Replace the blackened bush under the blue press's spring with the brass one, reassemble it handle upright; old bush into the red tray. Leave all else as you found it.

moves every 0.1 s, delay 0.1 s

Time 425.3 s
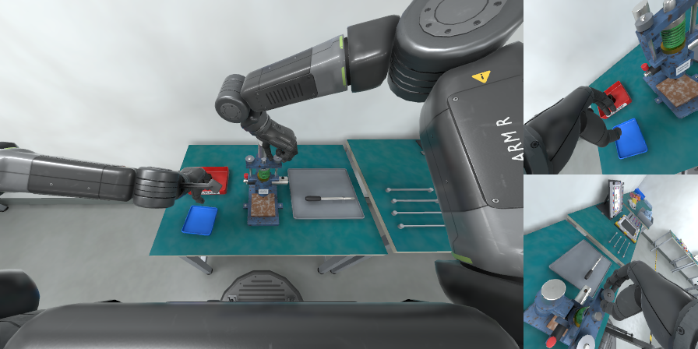C552 R512595340500600500599500511022t516526624i524562626m506564625r490543556l478542551e553517310 L454617322500600500501500400032t515477624i524430625m507430625r490460566l479461559e381542285 E500552

R501500498500452500500t499498500i499502500m500502500
R501499498500440500500t499496500i499507499m500505500r500499502l500499501
R501499498500438501500t499497500i500507499r501496503l501497503e547499495
R501498498500437501500t499500500i500506499r500499505l501498505
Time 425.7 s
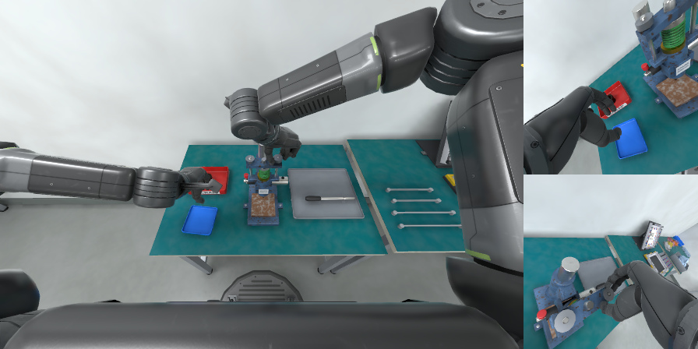C552 R512595340500600500563500577031t515522624i523568625m506568625r490541558l478540552e567514308 L454617322500600500501500400032t515477624i524430625m507430625r490460566l479461559e381542286 E500552

R502499499500438500500t500502500i501502500r500499503l501499503
R501499499500437500500i500499500r500501505l500500502e557507484
R501499499500439501500t500501500l500500502
R502499499501446501500e545510482
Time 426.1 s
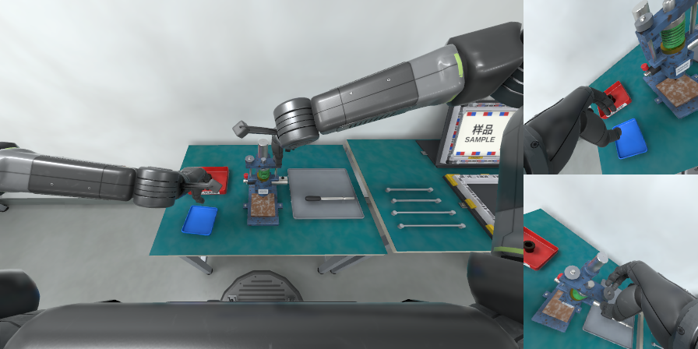C552 R512595340501600499480501598030t515524624i523570625m506569625r490541563l478539556e590517303 L454617322500600500501500400032t515477624i524430625m507430625r490460566l479461559e380542285 E500552

R502499499501455501500r500500502l501500502
R501499500500459501500
R501499500499463500500l500500502
R501499501500466500500m501500500r500499501
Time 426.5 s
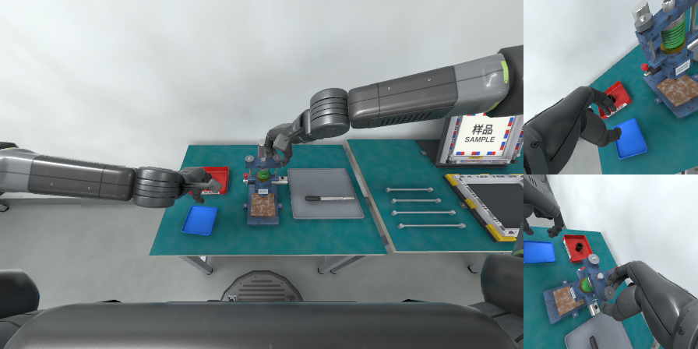C552 R512596340500600499428501569030t515524624i523569625m506569625r490541565l479539558e600520298 L454617322500600500501500400032t515477624i524430625m507430625r490460566l479461559e380542285 E500552

R501499500501467501500e515531502
R501499500501466501500e516548506
R502500500500463500500e510557509
R502499500500460500500e498555513
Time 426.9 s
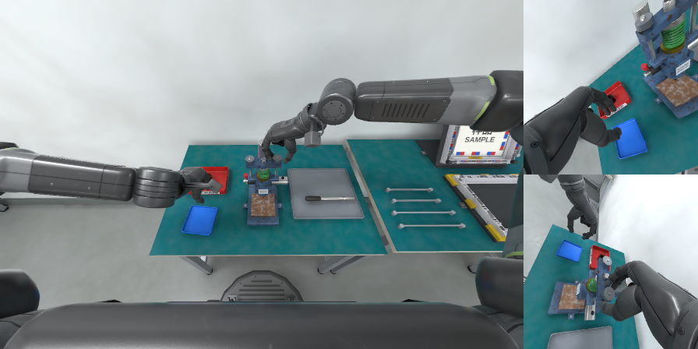C552 R512595340500600500404500528030t515524624i523569625m507569625r490540566l478539559e605536300 L454617322500600500501500400032t515477624i524430625m507430625r490460566l479461559e380542285 E500552

R501500499500456500500
R500499499500450500500
R499499499501443500500
R499499499501439500500e452510525
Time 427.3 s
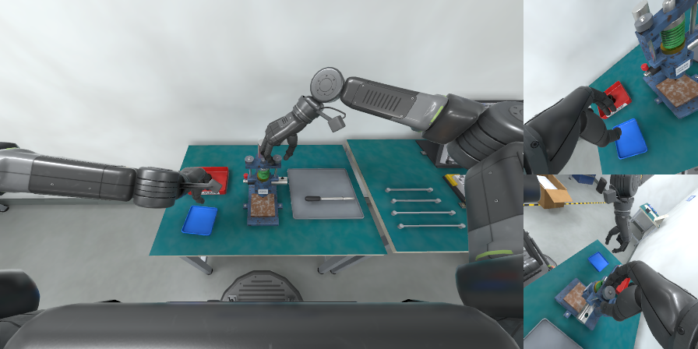C552 R513596340500600500408500460030t515524624i523569625m507570625r490540566l478539559e595550308 L454618322500600500501500400032t515477624i524430625m507430625r490460566l479461559e380542285 E500552

R500499499500437500500
R500499499500437500500e441497521
R500499499501437500500e443491516
R500499499501438499500e446475510
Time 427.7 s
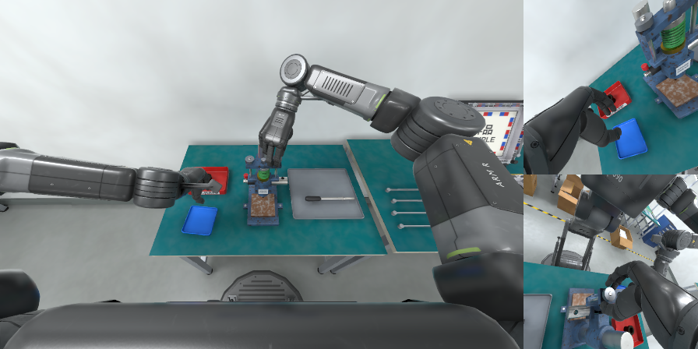C552 R512595340499600499474499403030t515524624i523569625m507569625r490540566l478539559e573549316 L454617322500600500501500400032t515477624i524430625m507430625r490460566l479461559e381542285 E500552

R501499499501438499500e451464504
R501497500502437499500e458464500
R502499499501440499500e470473497
R502498499501461499500
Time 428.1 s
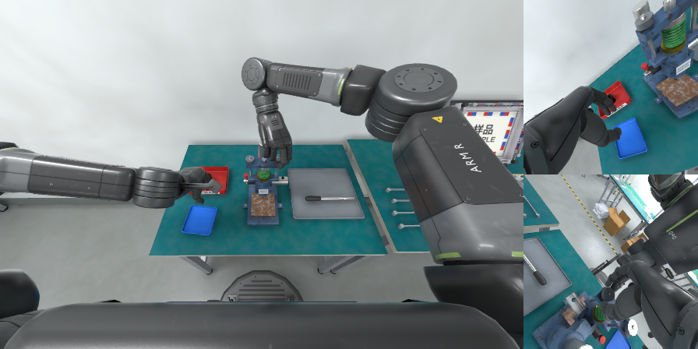C552 R512595340500600499557500418030t515524624i523569625m507569625r490540566l478539559e557537316 L454617322500600500501500400032t515477624i524430625m507430625r490460566l479461559e381542285 E500552

hold
hold
R501499500500500500500
hold
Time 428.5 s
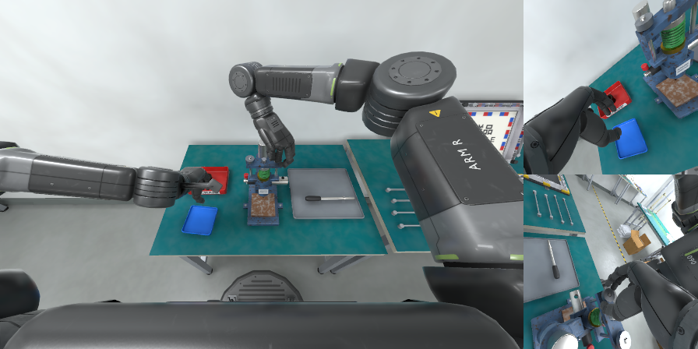C552 R513595340500600500568500426030t515524624i523569625m507569625r490540566l478539559e556536316 L454617322500600500501500400032t515477624i524430625m507430625r490460566l479461559e381542285 E500552

hold
R501499498
hold
Rt500505500i500496500m500495500
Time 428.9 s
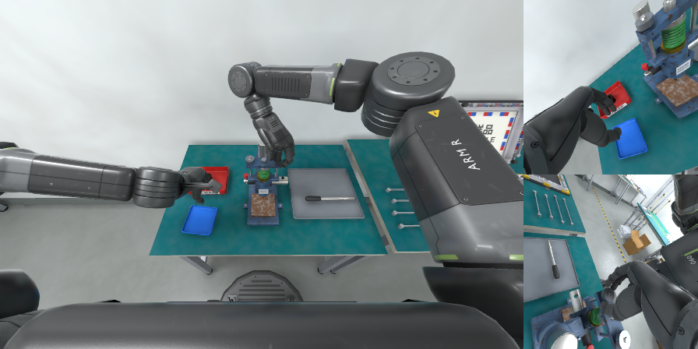C552 R512595340500600500568499426030t515524624i523569625m507569625r490540566l478539559e556536316 L454617322500600500501500400032t515477624i524430625m507430625r490460566l479461559e381542285 E500552

R501499499500501500500
Rt500505500i500496500m500495500
R501499499500502500500t500499500i500496500m500495500
Ri500496500m499500500
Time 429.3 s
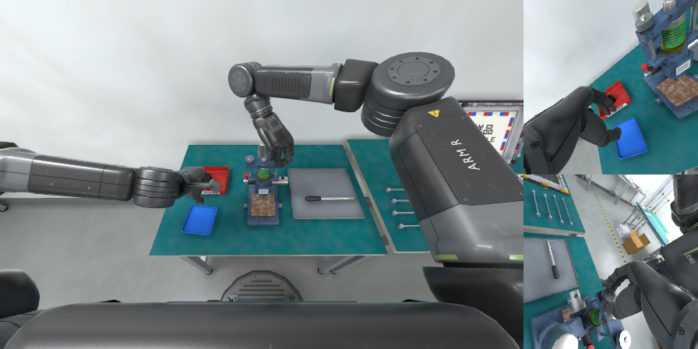C552 R512595340501600499567499425023t515527625i523565625m507565626r490540566l478539559e556536316 L454617322500600500501500400032t515477624i524430625m507430625r490460566l479461559e381542285 E500552

Ri500496500
R501500499501514500500t501511498i500497499m499495498r500500499e502499500
R501500500501538500500t502520494i499494497m500490496r500500497l501500497
R501499500500556501500t502516496i499495498m500492497e525506500
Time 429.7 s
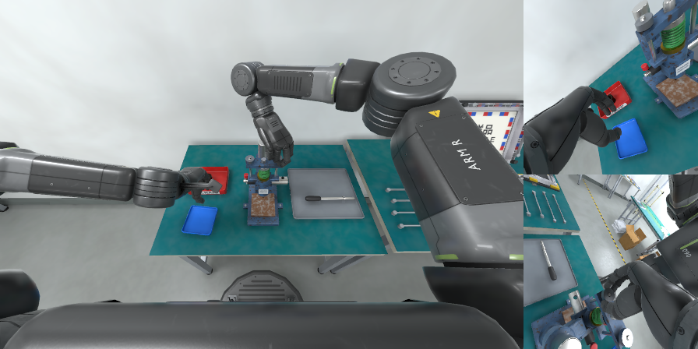C552 R512596340501600501547500412020t515529624i524563625m506564625r490540565l478539559e558536316 L454617322500600500501500400032t515477624i524430625m507430625r490460566l479461559e381542285 E500552

R502499499500561501500t502516496i499493498m500491497r500500497
R502499499500562500500t502517495i498491498m500489496r500500497l501501498e545501494
R502499499500563500500t502520494i498490497m500488495l501501498e550495490
R502499499500563500500t503522492i498489496m499487494r500500497l500501498
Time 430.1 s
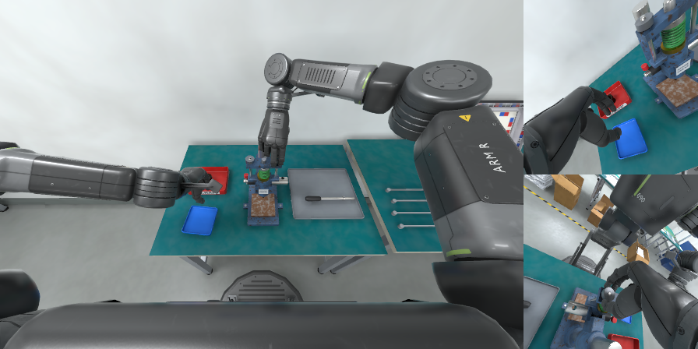C552 R512596340501600500462500408019t514530624i524563625m506564625r490540561l479540555e574537314 L454617322500600500501500400032t515477624i524430625m507430625r490460566l479461559e381542285 E500552

R502499499500563501500t503524492i498488496m499486494l500500498e557490479
R502499499501563501500r500501497l500500498
R502499499501562500500l500501498e544475472
R502499499501559501500e530466473
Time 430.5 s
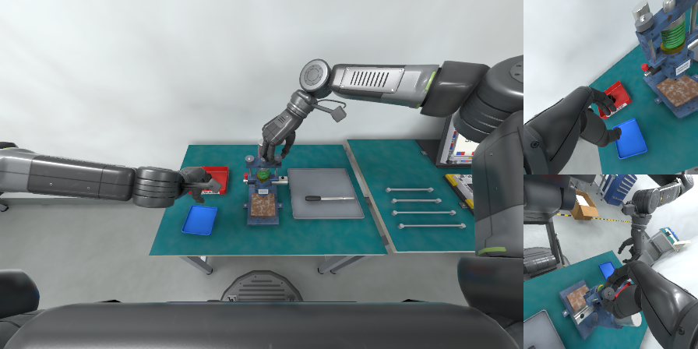C552 R512596340501600500404501472018t514530624i524563625m505564625r490541558l479540553e594530305 L454617322500600500501500400032t515477624i524430625m507430625r490460566l479461559e380542285 E500552

R502499499501554501500r499501498l500501499
R501499498501548500500e489441478
R501499498500536500500
R501499499500523500500t504523492r500502499l500501499
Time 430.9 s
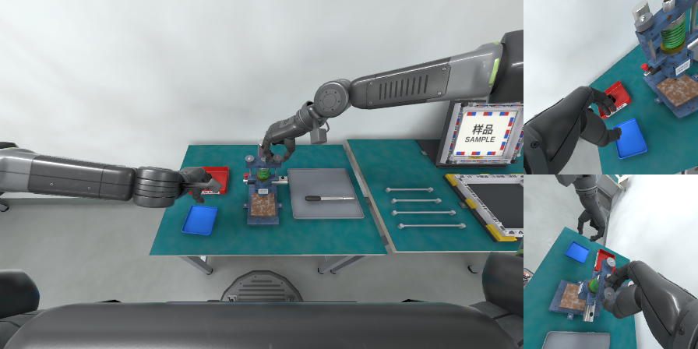C552 R512596340500600500408500538018t514530624i524563625m505564625r490542556l478541552e593510297 L454617322500600500501500400032t515477624i524430625m507430625r490460566l479461559e380542285 E500552

R501499499500515500500
R502499499501514500500
R502499498501514500500e475475492
R502499498500514499500e485486495
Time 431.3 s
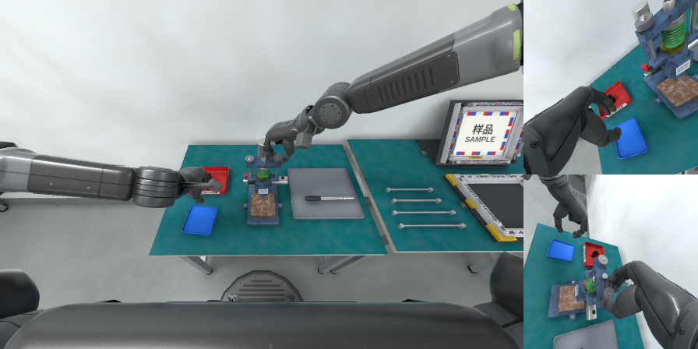C552 R512596340499600500418500557018t516530624i524563625m505564625r490543556l478542551e583498293 L454617322500600500501500400032t515477624i524430625m507430625r490460566l479461559e381542285 E500552

R502499498500514499500e492493497
R502499498500514500500e494496498
R502500498500515500500e503503501
R501500498500524499500e517519509
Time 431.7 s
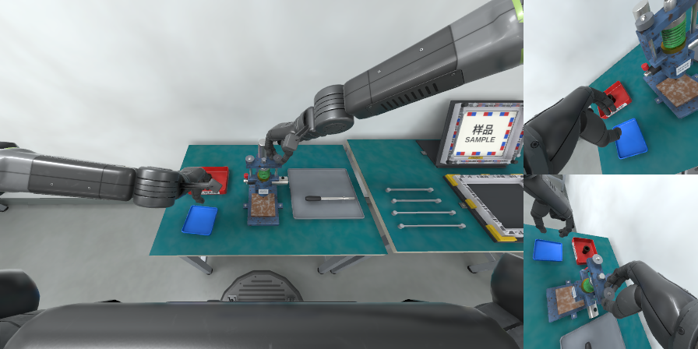C552 R512596340500600500431500572018t515530624i524563625m505564625r490543556l478542551e581497292 L454617322500600500501500400032t515477624i524430625m507430625r490460566l479461559e381542285 E500552

R502499498500535500500
R502499499500543500500
R501499499500552500500
R501499499500559499500
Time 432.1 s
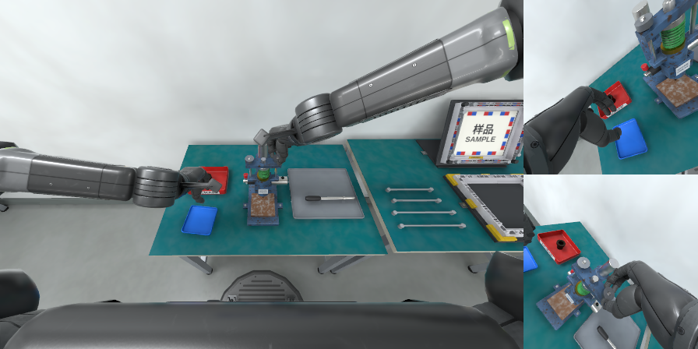C552 R512595340500600499482500598018t517530624i524564625m505563625r490543556l478542551e579501297 L454617322500600500501500400032t515477624i524430625m507430625r490460566l479461559e380542285 E500552

R500499499501562499500t500522492e460516523
R500499499501562500500e472539532
R502499499500563500500e474543530
R502500499499563500500
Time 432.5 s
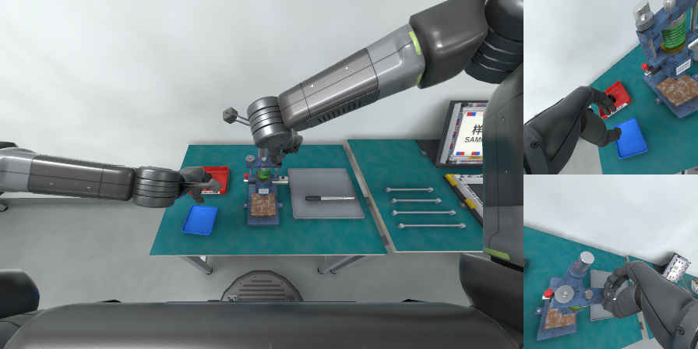C552 R512596340500600501565500576018t515530624i524563625m505563625r490543556l478542551e566513308 L454617322500600500501500400032t515477624i524430625m507430625r490460566l479461559e381542285 E500552

R502500499499563499500e461516510
R501499498500558500500t502524491m500489495
R501499498500537500500e481507503
R502499498500515500500
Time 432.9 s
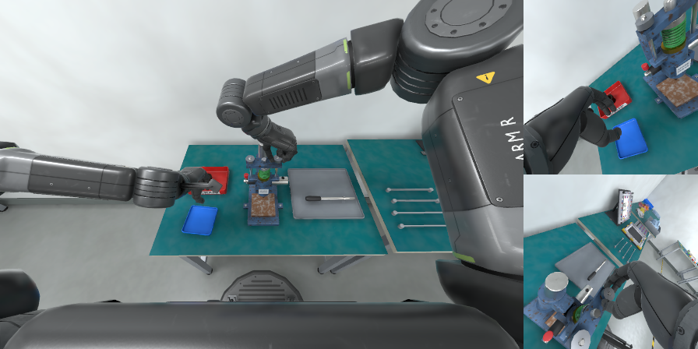C552 R512596340500600500599500510018t515530624i524563625m505563625r490543556l478542551e554518311 L454617322500600500501500400032t515477624i524430625m507430625r490460566l479461559e381542285 E500552

hold
hold
R502499498500498500500t502518494i498491497m500491496
Rt500506499i499497499m500497499
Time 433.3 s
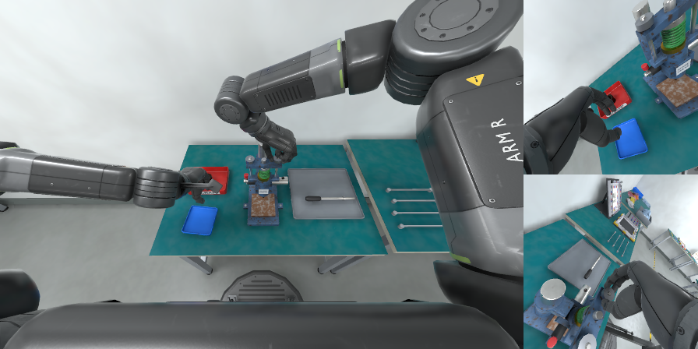C552 R512596340501600500600499507018t515530624i524563625m505563625r490543556l478542551e553518311 L454617322500600500501500400032t515477624i524430625m507430625r490460566l479461559e381542285 E500552

R502499498500498501500t500499500i500501500m500501500
R501499499500494501500i500501500
R501499499500473501500t500499500i500502500m500502500
R501499499500451500500t499498500i500502500m500502500
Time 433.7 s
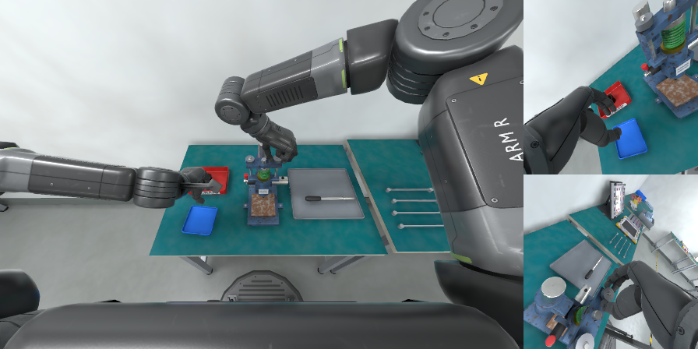C552 R512596340500600500597500523023t516527624i524565625m505565625r490543556l478542551e555517310 L454617322500600500501500400032t515477624i524430625m507430625r490460566l479461559e381542285 E500552

R502499498500440500500t499496500i500504500m500504500
R502499498500437500500i500503500e547497494
R502499499500438501500t500498500r500499502l500499501
R501499500500438501500t500500499r500498504l500499502
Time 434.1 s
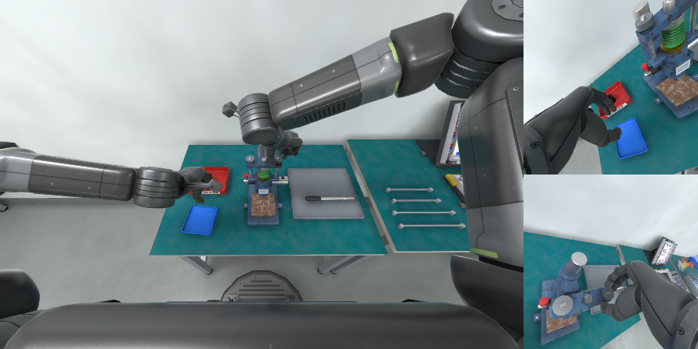C552 R512596340500600500545500589030t515524624i524568625m505569625r490543556l478542551e573515308 L454617322500600500501500400032t515477624i524430625m507430625r490460566l479461559e381542286 E500552

R501499499500438501500t500501500m501501500r500497505l501498505e557507484
R501499499500439501500i499501500r500499506l500499503
R501498499501447501500l501498505e544509482
R502499499501455501500r500501503
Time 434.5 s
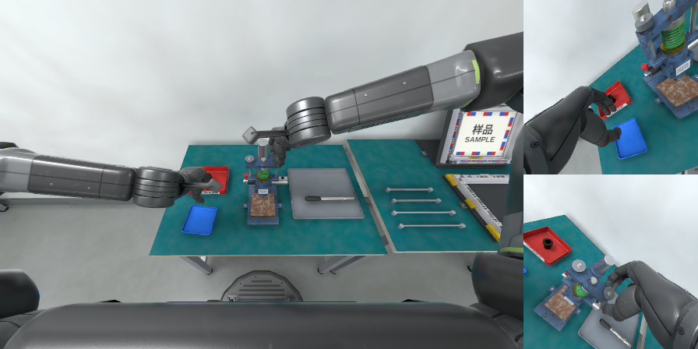C552 R512596340501600500463500593030t515524624i524569625m506570625r490541563l478540556e594519301 L454617322500600500501500400032t515477624i524430625m507430625r490460566l479461559e380542285 E500552

R501499499500459501500r500500502
R501499500500463500500r500500502l500500502
R501498501500466501500
R501499501500468501500r500499501e512522501
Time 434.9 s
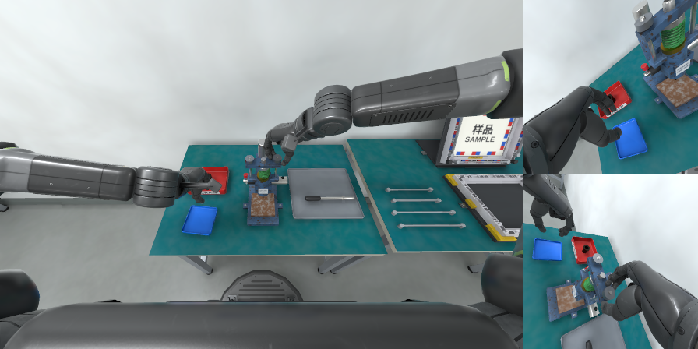C552 R512596340500600500421500561030t515524624i523569625m506570625r490541565l479539559e601522298 L454617322500600500501500400032t515477624i524430625m507430625r490460566l479461559e380542285 E500552

R500499500500467501500e512540506
R501500499501464500500e508554510
R502500499501460500500e501558512
R502499500500457500500e490553514
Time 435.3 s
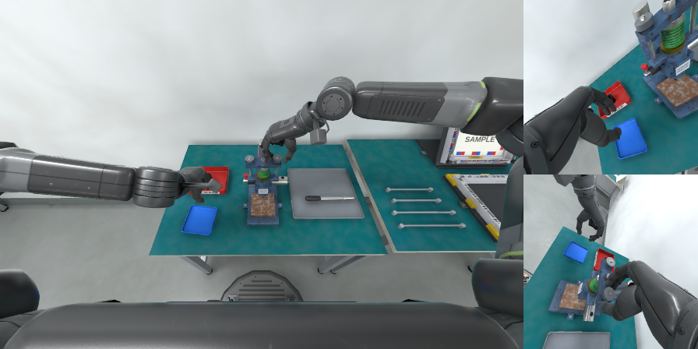C552 R512596340500600500401500515030t515524624i523569625m506570625r490540566l478539559e604541301 L454617322500600500501500400032t515477624i524430625m507430625r490460566l479461559e380542285 E500552

R500499500500450500500
R499499500501444500500
R499500499501439500500
R500499499500438500500e446499524
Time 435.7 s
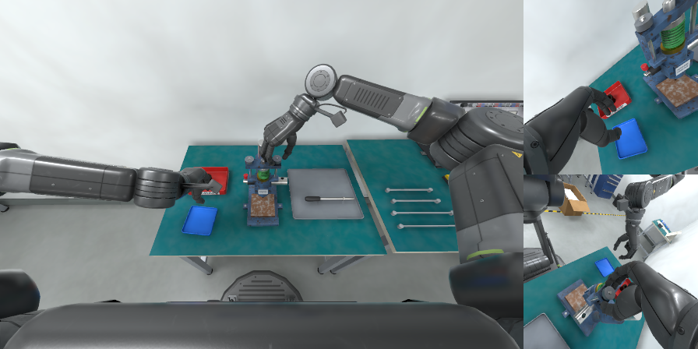C552 R512596340500600500418500442030t515524624i523570625m506570625r490540566l478539559e590553310 L454618322500600500501500400032t515477624i524430625m507430625r490460566l479461559e380542285 E500552

R500499498500437500500
R500498499501437500500e443489516
R499498499501437499500e445474510
R500498500502437499500e449462505
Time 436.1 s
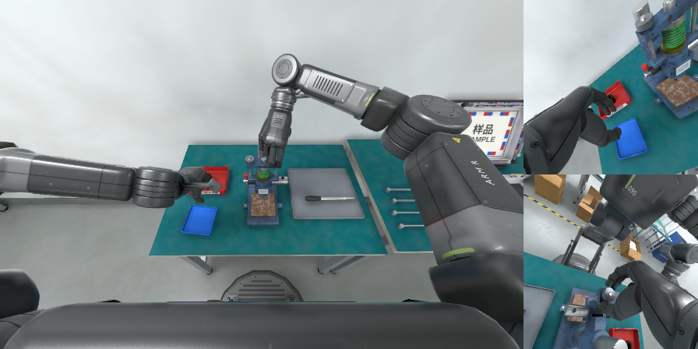C552 R512596340499600499493499400030t515525624i523570625m506570625r490540566l478539559e568548316 L454617322500600500501500400032t515477624i524430625m507430625r490460566l479461559e381542285 E500552

R501498500502437499500e458464500
R502498499501440499500e469471497
R502498499501459499500
hold
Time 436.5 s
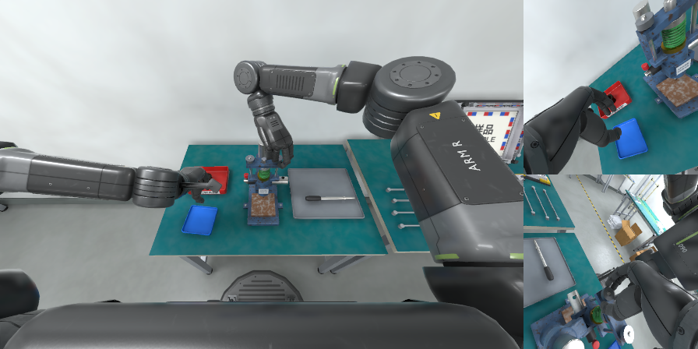C552 R512595340500600500566500425030t515524624i523570625m506570625r490540566l478539559e556536316 L454617322500600500501500400032t515477624i524430625m507430625r490460566l479461559e381542285 E500552

R502500500500497500500
hold
R501499499
Rt500502500i500498500m500498500
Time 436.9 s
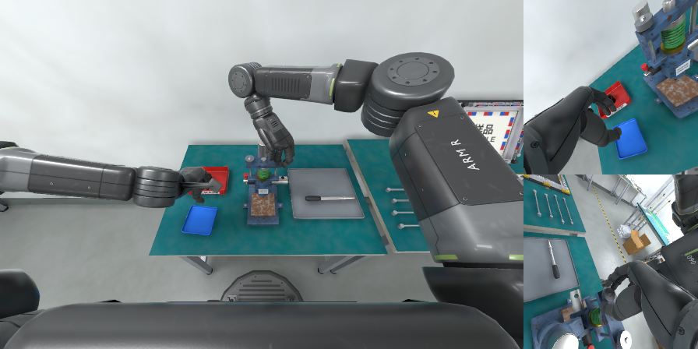C552 R512596340500600499568499426030t515524624i523570625m506570625r490540566l478539559e555536316 L454617322500600500501500400032t515477624i524430625m507430625r490460566l479461559e381542285 E500552

Rt500505500i500496500m500495500
R501499499500501500500t500505500i500496500m500495500
R501499499500502500500t500505500i500495500m500495500
Rt500499500i500495500m500495500
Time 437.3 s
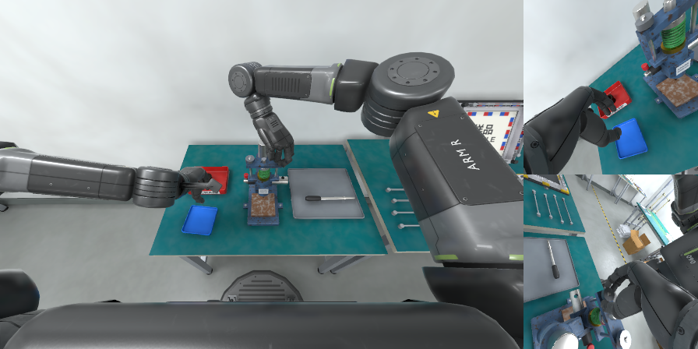C552 R512595340500600499567499426023t515528625i524565625m506565626r490540566l478539559e555536316 L454617322500600500501500400032t515477624i524430625m507430625r490460566l479461559e381542285 E500552

Rt500504499i500499500m500498499
R501499499501504500500t501514496i499495498m500495497r500500498l501500499
R501499499501524500500t503524492i499491497m499491496r500500497l501500497e506500500
R501499499500546500500t503527490i498489496m499489495r500500497
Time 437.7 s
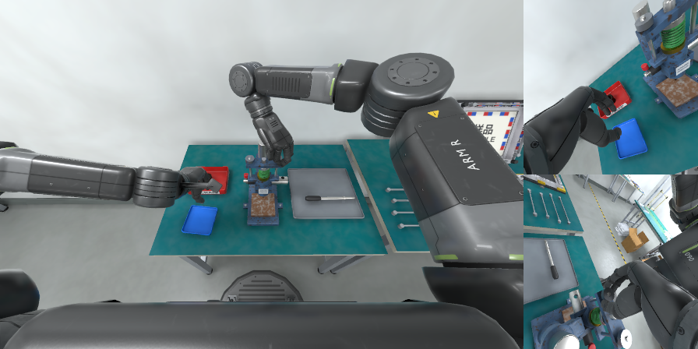C552 R512596340501600500556500417019t514529624i524564625m506563625r490540564l479539558e556536316 L454617322500600500501500400032t515477624i524430625m507430625r490460566l479461559e381542285 E500552

R502499499500559501500i498488496r500500497l501500497e529505500
R503499499500562501500t504525491m500489496r500500497
R503499498500563500500r500500497l500500498e548499493
R502499498500563500500r500500497l500500498
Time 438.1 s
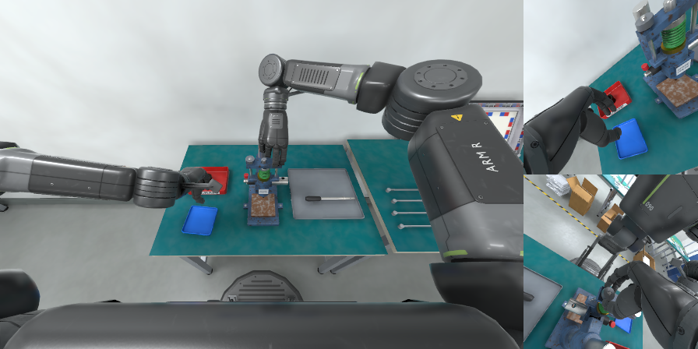C552 R512596340500600500475500403018t513530624i524564625m506563625r490540561l479539555e571538315 L454617322500600500501500400032t515477624i524430625m507430625r490460566l479461559e381542285 E500552

R502499498500563500500e555491483
R502499498500563501500i498488496r500501497l500501498
R502499498501564501500e549480474
R502499498501562500500
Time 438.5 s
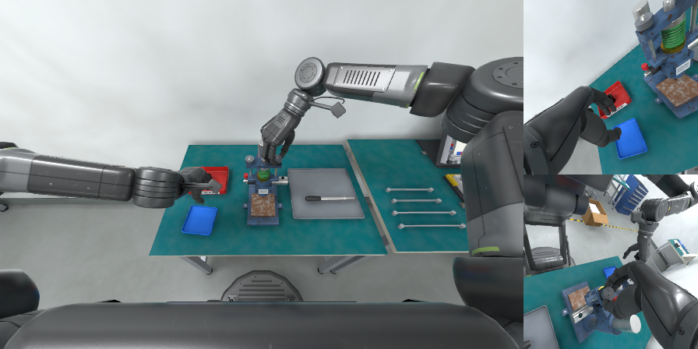C552 R512596340501600500408500460018t513530624i524564625m506563625r490540557l479540552e592532307 L454617322500600500501500400032t515477624i524430625m507430625r490460566l479461559e380542285 E500552

R502499498501556500500t506525491r499501499l500501499e523461474
R501499498501550501500
R500499497501544501500e484441480
R500499497500531501500i498487496r500502499l500501499
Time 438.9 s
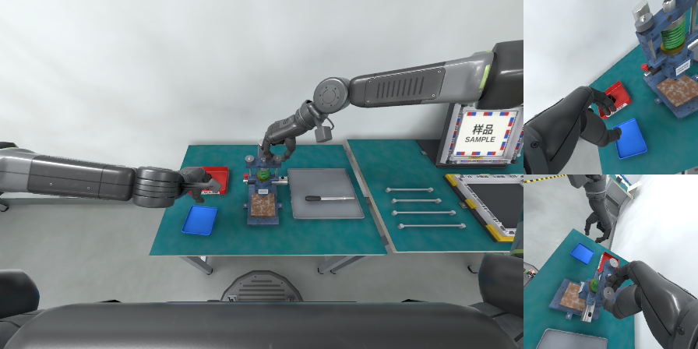C552 R512596340500600500405500532018t515530624i524564625m506563625r490541557l478541552e595514298 L454617322500600500501500400032t515477624i524430625m507430625r490460566l479461559e380542285 E500552

R500499497500520500500
R500499498500514499500
R501499498501513499500
R501499497501514499500e476477492
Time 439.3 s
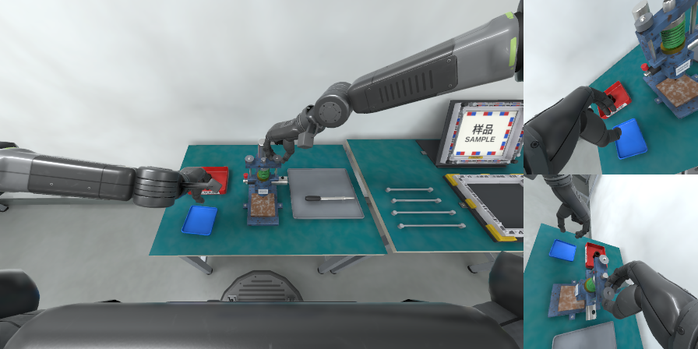C552 R512596340499600500416500554018t515530624i524565625m506563625r490543556l478542551e584500294 L454617322500600500501500400032t515477624i524430625m507430625r490460566l479461559e380542285 E500552

R501499497500514499500e487488495
R501499498499514500500e493494498
R501499497500513500500e496497499
R500500497500517499500e507508504
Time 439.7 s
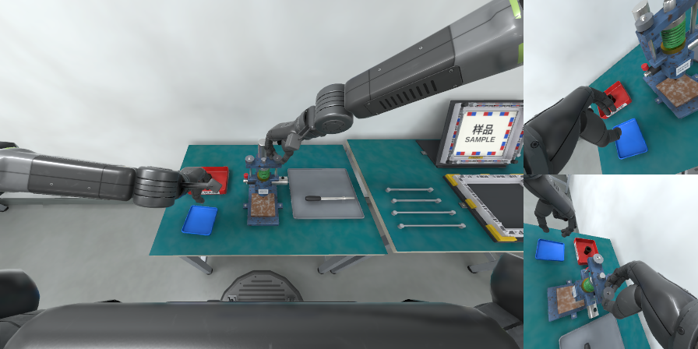C552 R512596340500600500428500569018t515531624i524565625m506563625r490543556l478542551e581496292 L454617322500600500501500400032t515477624i524430625m507430625r490460566l479461559e380542285 E500552

R500500497500528499500e518522511
R500499498500538500500
R500499498501545500500
R500499498500553499500e462497512
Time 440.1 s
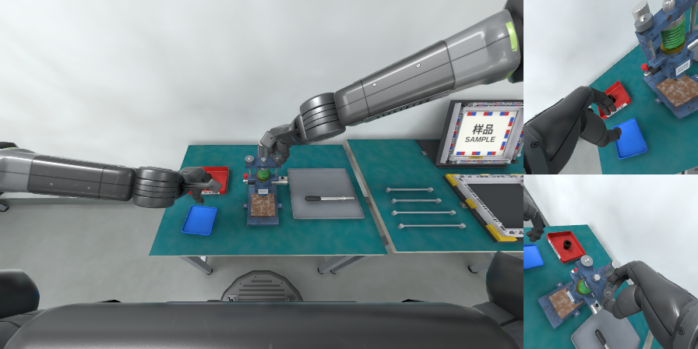C552 R512596340500600500469500595018t515531624i524565625m506563625r490543556l478542551e582502297 L454617322500600500501500400032t515477624i524430625m507430625r490460566l479461559e380542285 E500552

R499499499500560499500e454502516
R499499499500562499500e463524526
R500499499500563500500e473544533
R501499500500563500500
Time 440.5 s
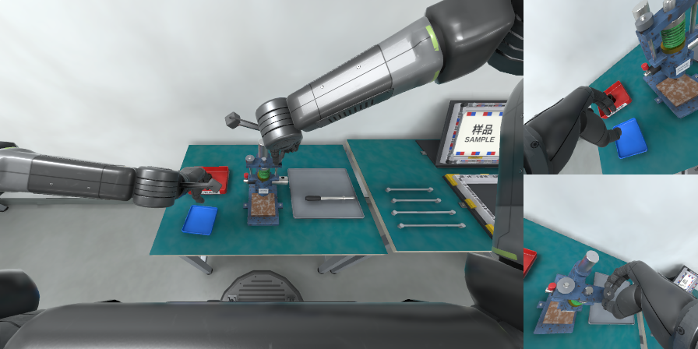C552 R512596340500600500552500585018t515531624i524565625m506563625r490543556l478542551e568510307 L454617322500600500501500400032t515477624i524430625m507430625r490460566l479461559e381542286 E500552

R501499500500563499500
R500499499499562499500e462515509
R501499499499554500500
R501499499500531500500
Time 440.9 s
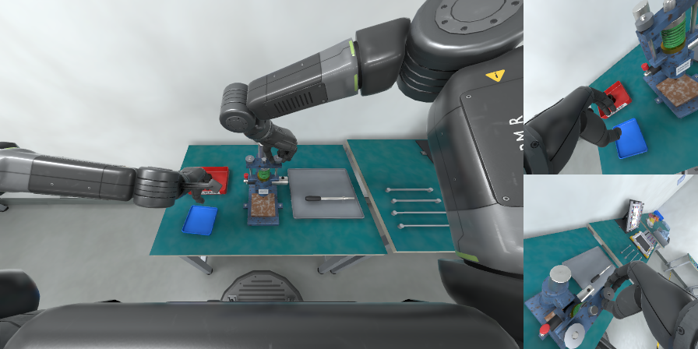C552 R512596340500600500598500517018t515530624i524564625m506563625r490543556l478542551e555518311 L454618322500600500501500400032t515477624i524430625m507430625r490460566l479461559e381542285 E500552

hold
hold
hold
Rt502515495i499492497m500494497
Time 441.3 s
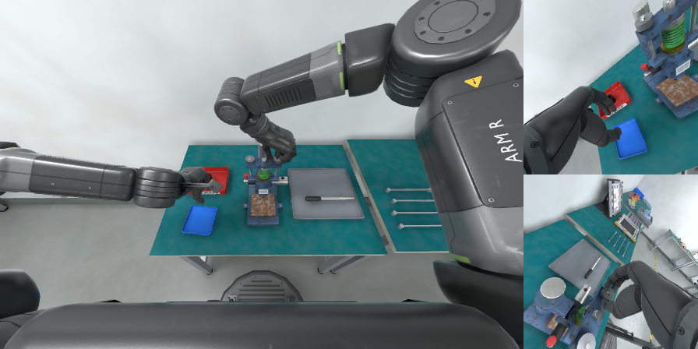C552 R512596340500600500600500508018t515530624i524564625m506562625r490543556l478542551e553519311 L454618322500600500501500400032t515477624i524430625m507430625r490460566l479461559e381542286 E500552

R501499500500499500500t500503500i500498500m500499500
R501499500500498500500t500499500i500501500m500501500
R501499499500494500500t500499500i500501500m500501500
R501499499500475501500t500499500i500502500m500502500e510491496
R502499499500453501500t500498500i500502500m500503500
